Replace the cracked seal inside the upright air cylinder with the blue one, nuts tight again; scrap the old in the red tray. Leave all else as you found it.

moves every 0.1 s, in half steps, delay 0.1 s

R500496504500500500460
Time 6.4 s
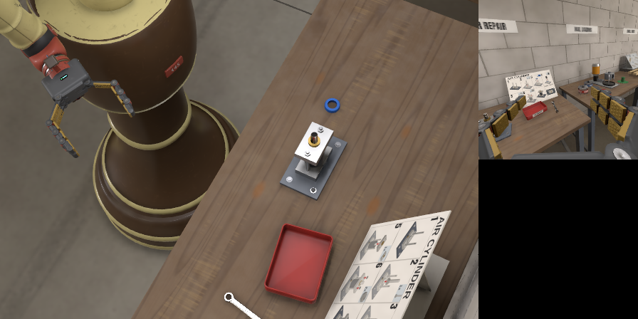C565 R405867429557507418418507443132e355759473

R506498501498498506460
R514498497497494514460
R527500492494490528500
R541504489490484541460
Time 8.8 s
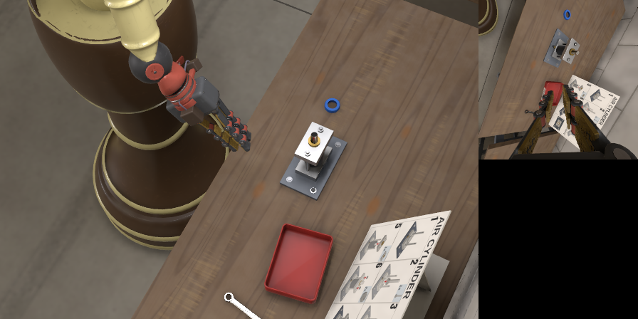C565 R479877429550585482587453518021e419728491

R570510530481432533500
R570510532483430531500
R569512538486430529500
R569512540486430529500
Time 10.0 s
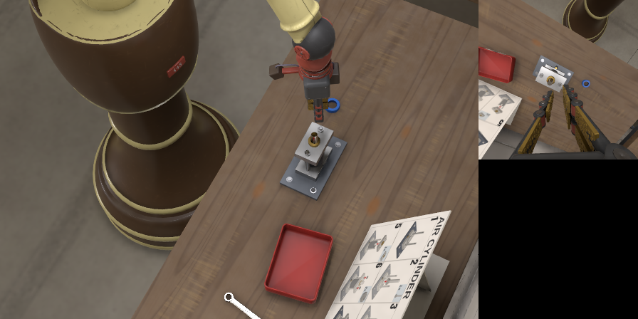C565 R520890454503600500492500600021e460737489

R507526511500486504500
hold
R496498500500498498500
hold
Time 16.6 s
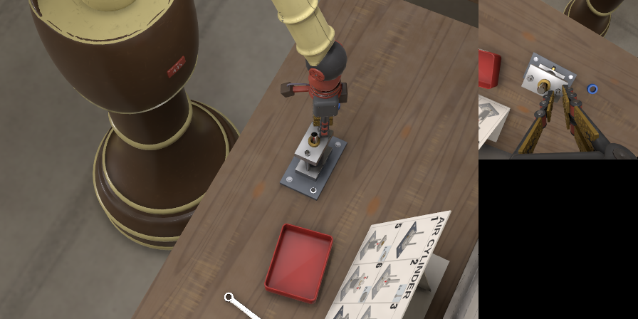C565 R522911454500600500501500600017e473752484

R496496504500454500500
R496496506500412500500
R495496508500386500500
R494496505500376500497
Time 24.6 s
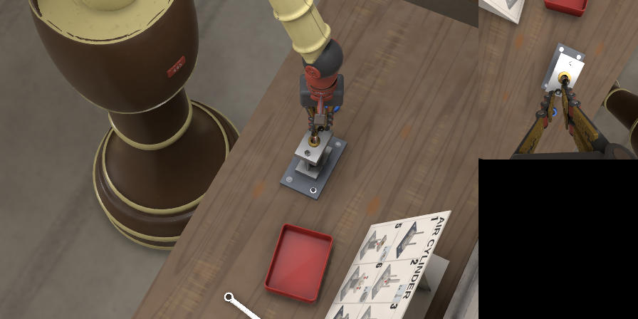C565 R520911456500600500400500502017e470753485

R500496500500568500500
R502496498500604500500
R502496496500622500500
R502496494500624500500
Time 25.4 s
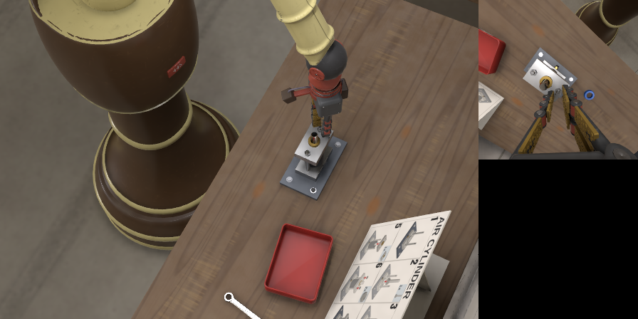C565 R522910454500600500486500599019e471754485

R496498500500516500500
R498498502500478500500
R498496504500432500500
R496496506500396500500
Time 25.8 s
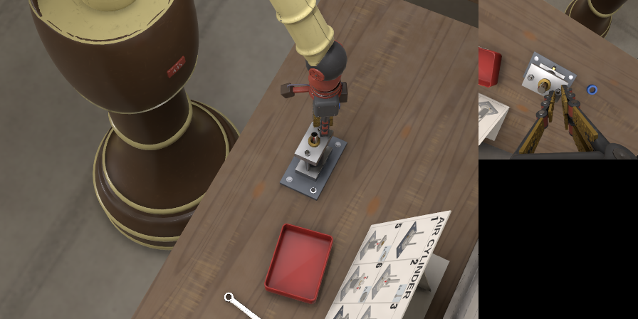C565 R522911454500600500489500599014e471754485

R494496505500380500500
R494496505500376500500
R492496503500376500500
R492496503500380500506
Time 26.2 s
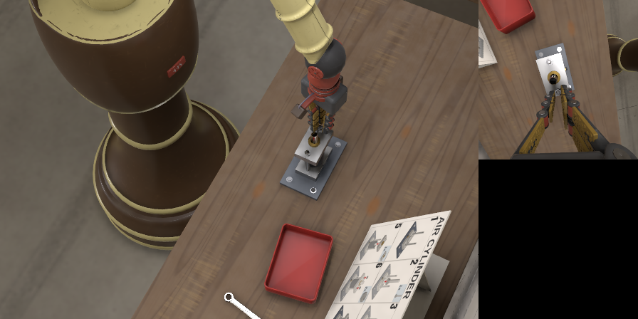C565 R521911455500600500418500557013e471753486

R492496501500406500500
R494496499500440500500
R496496500500484500500
R498496500500522500500
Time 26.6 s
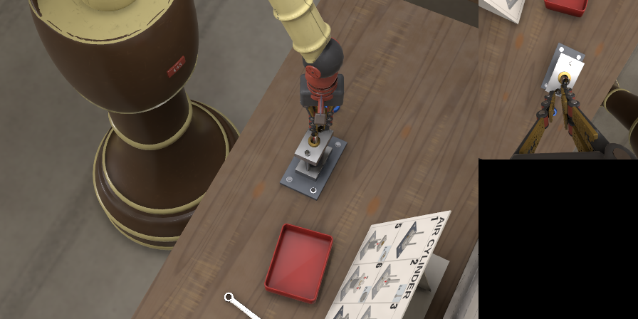C565 R520910456500600500400500502015e470753486

R500496500500568500500
R502496498500604500500
R502498496500622500500
R502498496500624498500
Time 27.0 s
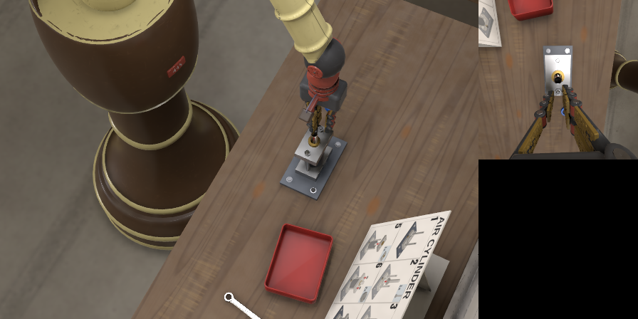C565 R521910455500600500422500563019e470754486

R501498494500624498500
R499496494500618500491
R498496496500594500500
R498496496500560500500
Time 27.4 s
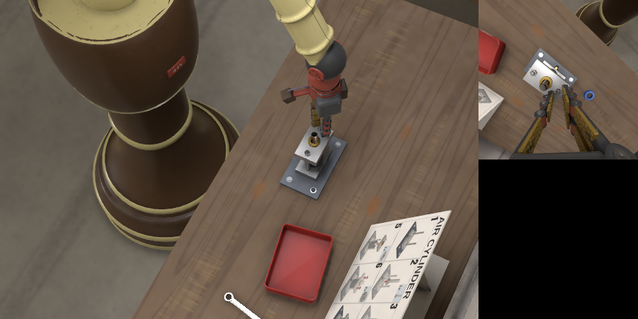C565 R522910454500600500486500599019e470754485

R498496500500516500500
R496496502500478500500
R496496504500432500500
R496496506500396500500
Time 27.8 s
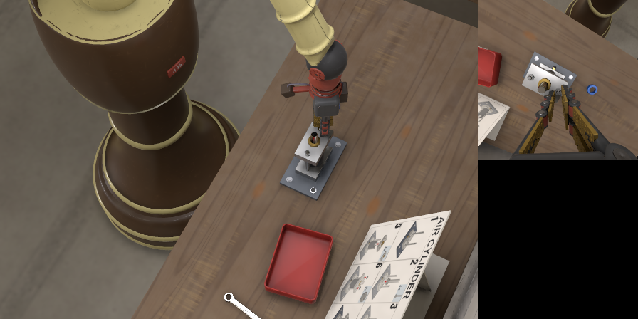C565 R522910454500600500490500599014e470754485

R494496505500378500500
R494496505502376500500
R492496503500376500500
R492496503500382500515
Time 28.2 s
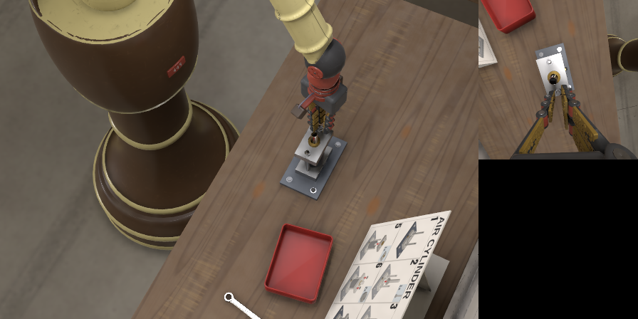C565 R521910455500600500418500557014e470754486

R492496501500406500505
R494496501500440500500
R496496500500484500500
R498496500500522500500
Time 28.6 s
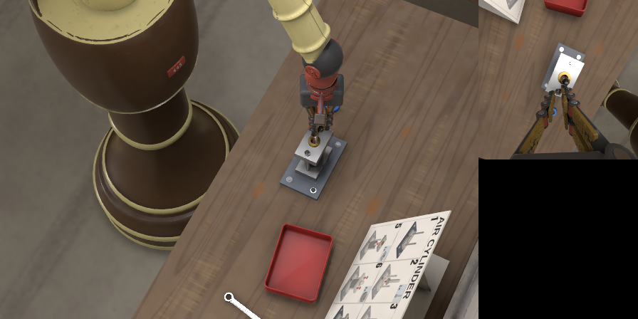C565 R520910456500600500400500502014e470753486

R500498500500568500500
R502498498500604500500
R502496496500620500500
R502496494500624500500
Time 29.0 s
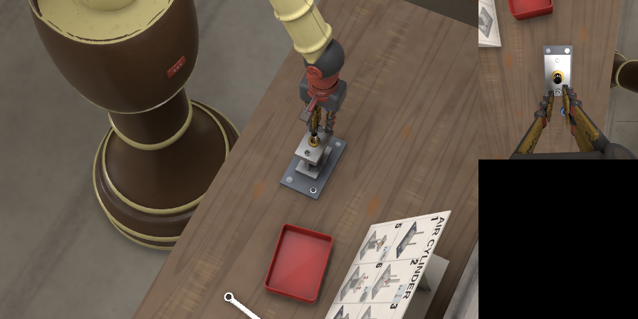C565 R521911456500600500416500554019e470754486

R502496494500624500500
R501496494500620500491
R499496494500594498500
R496498498500560498500
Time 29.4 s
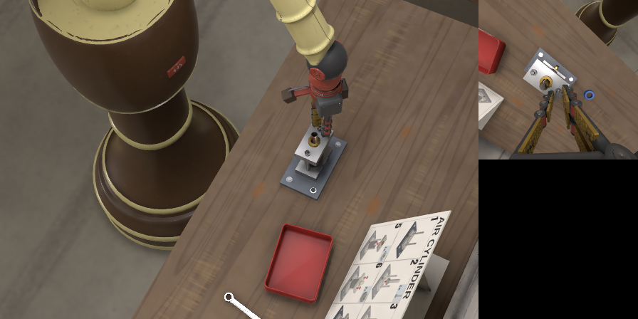C565 R522910454500600500486500599019e470754486

R496496500500516500500
R498496502500478500500
R498496504500432500500
R496496506500396500500
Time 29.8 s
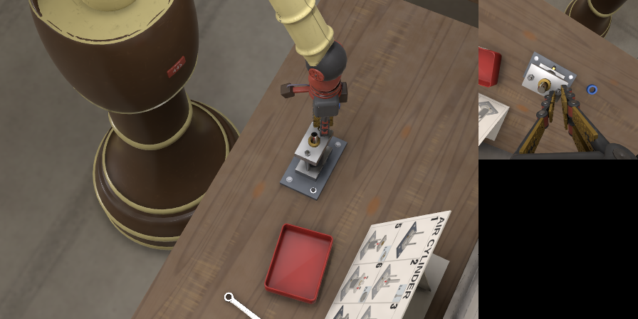C565 R522911454500600500490500599013e470754485

R494496505500378500500
R494496505500376500500
R492496505500376500500
R492496503500382500506
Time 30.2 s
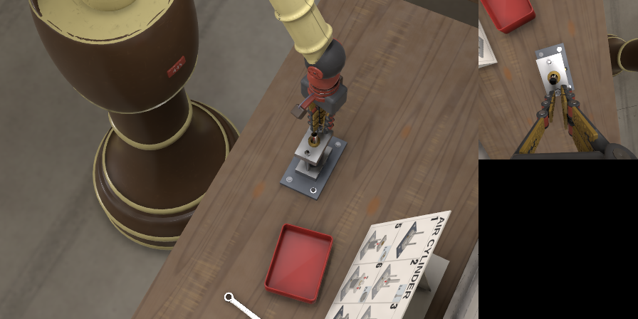C565 R521910455500600500418500557013e470754486

R492496501500406500500
R494496501500438500500
R496496500500468500500
hold
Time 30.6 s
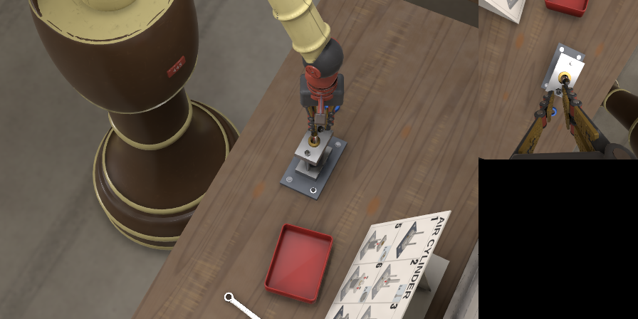C565 R520910456500600500400500501019e469754486

hold
hold
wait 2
R498496502500514500500
R498496502500534500500
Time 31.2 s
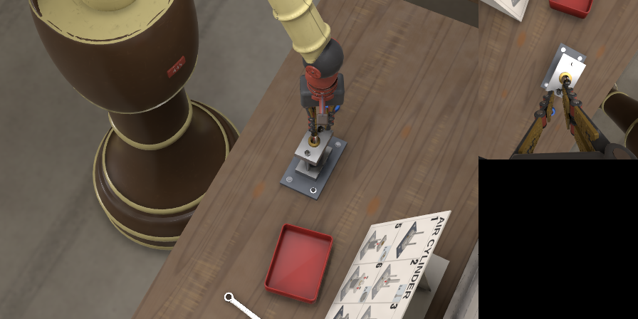C565 R520910456500600500400500499019e469754486

R500496500500572500500
R502496496500604500500
R502498496500620500500
R502498496500624498500
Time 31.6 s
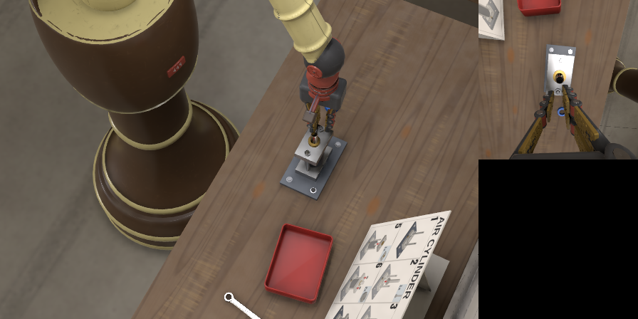C565 R521910456500600500410500544019e470754486

R500498496500624498500
R499496494500618500491
R497496494500594500500
R498496496500560500500
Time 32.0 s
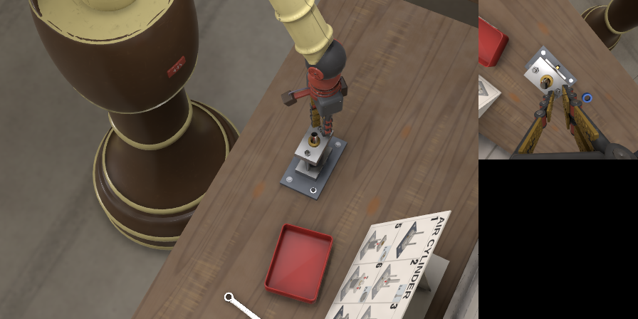C565 R522910455500600500477500597019e470754486

R498496500500516500500
R498496502500478500500
R496496504500432500500
R496496506500396500500
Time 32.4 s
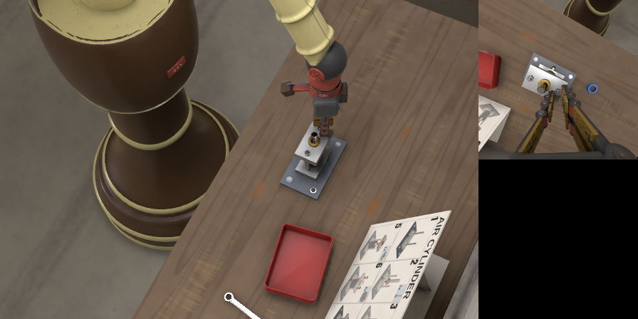C565 R522910454500600500495500600015e470754486

R494496505500380500500
R494496505500376500500
R492496505500376500500
R492496503500382500515
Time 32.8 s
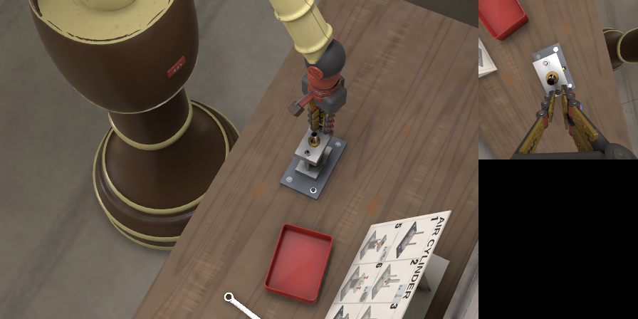C565 R521910455500600500418500557014e469754486

R492496501500406500505
R494496501500440500500
R496496500500484500500
R498496500500522500500
